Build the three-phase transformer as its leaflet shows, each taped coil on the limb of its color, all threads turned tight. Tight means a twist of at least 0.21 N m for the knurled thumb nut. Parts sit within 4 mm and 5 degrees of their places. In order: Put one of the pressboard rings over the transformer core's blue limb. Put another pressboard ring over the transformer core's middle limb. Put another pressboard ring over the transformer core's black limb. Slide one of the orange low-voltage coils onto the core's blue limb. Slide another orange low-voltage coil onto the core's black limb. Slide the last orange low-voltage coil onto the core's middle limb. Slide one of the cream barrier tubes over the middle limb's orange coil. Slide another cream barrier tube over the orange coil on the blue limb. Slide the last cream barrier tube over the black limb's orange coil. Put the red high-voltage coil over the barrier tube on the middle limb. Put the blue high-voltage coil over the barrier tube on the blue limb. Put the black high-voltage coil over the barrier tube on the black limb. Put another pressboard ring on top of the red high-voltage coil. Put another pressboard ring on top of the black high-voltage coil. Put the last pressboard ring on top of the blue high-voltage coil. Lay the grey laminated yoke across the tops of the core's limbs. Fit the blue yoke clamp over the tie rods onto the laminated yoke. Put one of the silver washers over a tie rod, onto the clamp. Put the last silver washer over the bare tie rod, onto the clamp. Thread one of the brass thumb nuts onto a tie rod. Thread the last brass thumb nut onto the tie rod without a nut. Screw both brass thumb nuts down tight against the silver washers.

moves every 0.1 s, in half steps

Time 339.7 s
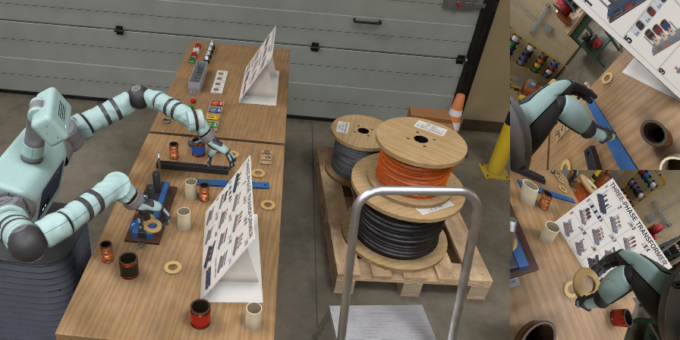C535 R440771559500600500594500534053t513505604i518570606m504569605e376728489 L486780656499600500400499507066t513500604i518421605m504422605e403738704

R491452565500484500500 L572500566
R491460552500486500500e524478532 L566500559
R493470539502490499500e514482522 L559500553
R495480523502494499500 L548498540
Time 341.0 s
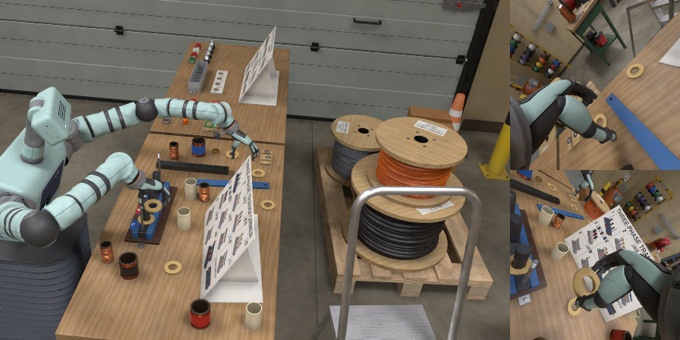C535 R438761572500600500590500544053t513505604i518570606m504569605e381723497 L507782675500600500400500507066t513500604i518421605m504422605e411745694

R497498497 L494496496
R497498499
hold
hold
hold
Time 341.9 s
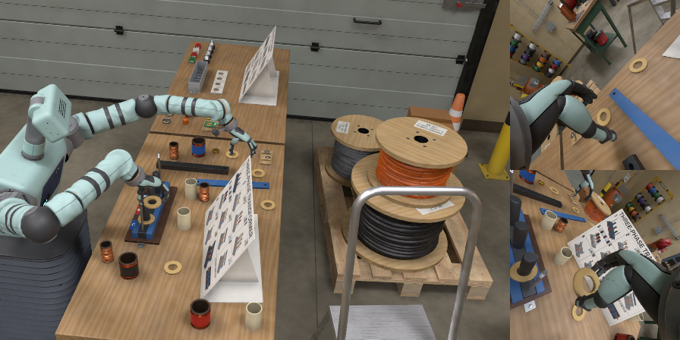C535 R436762581500600501590500544053t513505604i518570606m504569605e379723504 L504781683500600501400500507066t513500604i518421605m504422605e409745701

B485550500
B484555500
B483556500
B483554500
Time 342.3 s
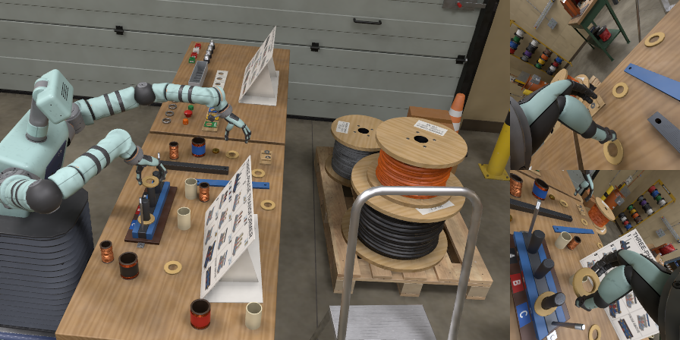C535 R431761604500600500590500544053t513505604i518570606m504569605e373723528 L499782706500600500400500507066t513500604i518421605m504422605e404745725

L496496495 B485549500
B488540500
B491528500
B495516500
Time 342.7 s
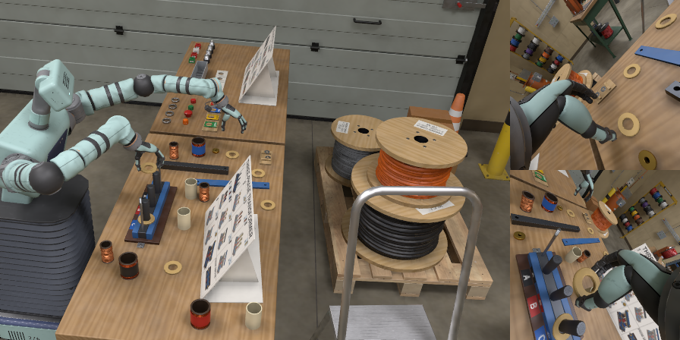C535 R426761623500600499590500544053t513505604i518570606m504569605e369723546 L495782725500600499400500507066t513500604i518421605m504422605e400745743

hold
hold
hold
hold
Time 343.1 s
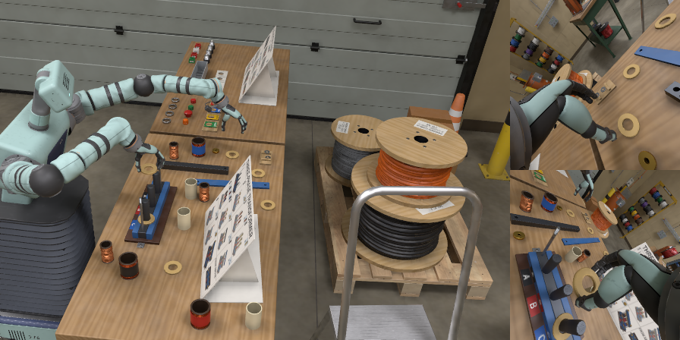C535 R426762622500600500590500544053t513505604i518570606m504569605e369723547 L495782725500600500400500507066t513500604i518421605m504422605e399745744

hold
R497516503
R498538501 L497496497
R498550501
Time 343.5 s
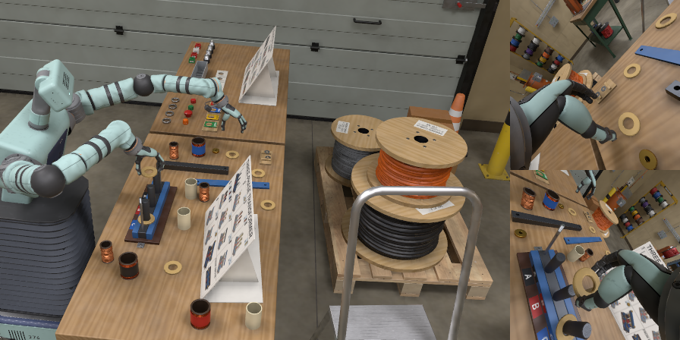C535 R426767623500600500590500544053t513505604i518570606m504569605e370724547 L495782725500600500400500507066t513500604i518421605m504422605e399745744

R499554503
R499546503
R496530501
R496514501
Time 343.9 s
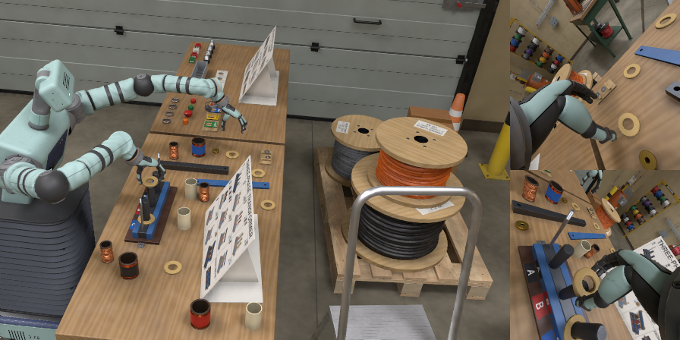C535 R426776624500600500590500544053t513505604i518570606m504569605e372728546 L495782725500600500400500507066t513500604i518421605m504422605e399745744

hold
hold
L496498499
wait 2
R499498496t499508500m500496499
R500500494
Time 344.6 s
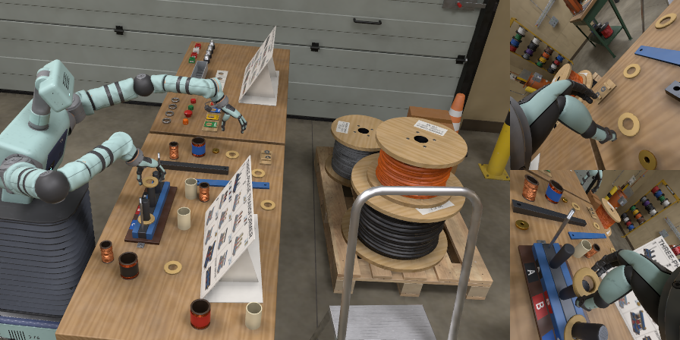C535 R426777624500600500590500544053t513505604i518570606m504569605e372729546 L495782725500600500400500507066t513500604i518421605m504422605e399745745

R500508494
R499516498
R498518501
R497520499
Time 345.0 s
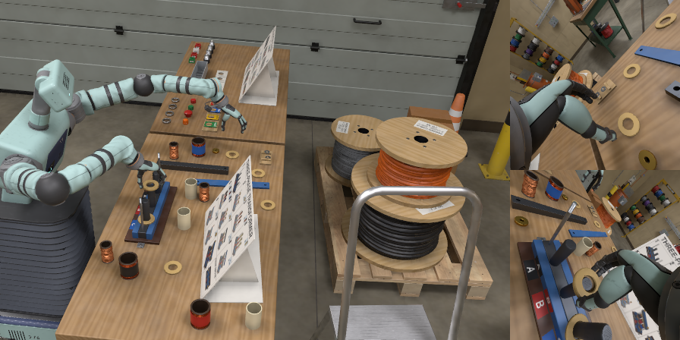C535 R427781623500600500590500544052t512505604i518570606m503569605e372730546 L495782725500600500400500507066t513500604i518421605m504422605e399745745

R497530499
R497542499
R497552499
R498554501
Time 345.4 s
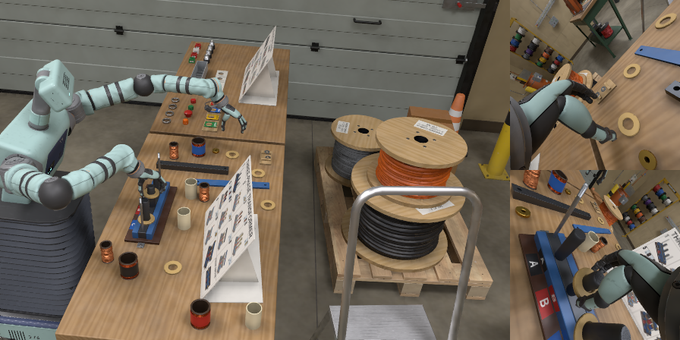C535 R427790623500600500590500544052t512505604i518570606m503569605e374734545 L495782725500600500400500507066t513500604i518421605m504422605e399745745

R496542501t501508500
R496526499
R497512499
hold
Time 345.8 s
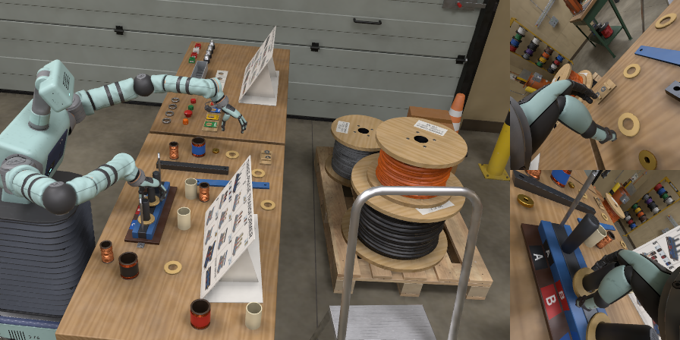C535 R427797623500600500590500544052t513505604i518571606m503569605e376738545 L495782725500600500400500507066t513500604i518421605m504422605e399745745

hold
hold
Rt500504500i500498500m500498500 L496522501t500501500i500499500m500499500
R497492499t499500500i500500501m500499500 L496548501
